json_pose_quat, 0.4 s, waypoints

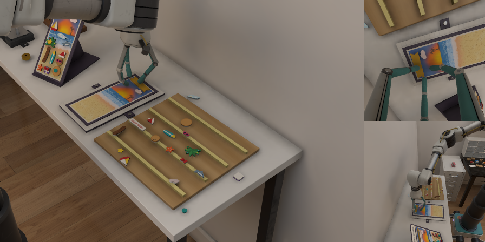R 542 185 30, -5 15 -99, -74 66 13, 33, tips 0 -22 199, 20 12 199, -20 12 199. Base. Camera -70 -912 925, 45 62 -65, 81 -59 0
{"arm": {"position": [0.542, 0.185, 0.030], "rotation": [0.008, -0.404, 0.912, 0.076], "gripper": 0.033, "thumb": [0.000, -0.022, 0.199], "index": [0.020, 0.012, 0.199], "middle": [-0.020, 0.012, 0.199]}, "base": [0.000, 0.000, 0.000]}

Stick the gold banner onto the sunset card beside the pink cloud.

{"arm": {"position": [0.556, 0.195, 0.031], "rotation": [0.007, -0.404, 0.912, 0.078], "gripper": 0.034, "thumb": [0.000, -0.023, 0.200], "index": [0.020, 0.012, 0.200], "middle": [-0.019, 0.011, 0.200]}}
